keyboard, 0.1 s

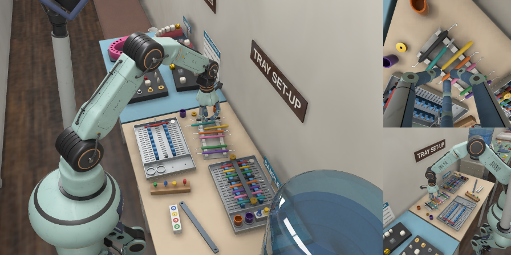R 49 1084 1255, 4 100 -2, 37 -3 -93, 19, tips 0 -23 146, 13 8 147, -13 8 146. Base. Camera 1168, -1 67 74, 100 2 0

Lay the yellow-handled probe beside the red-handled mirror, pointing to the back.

> d2 f1 w1 e1 x1
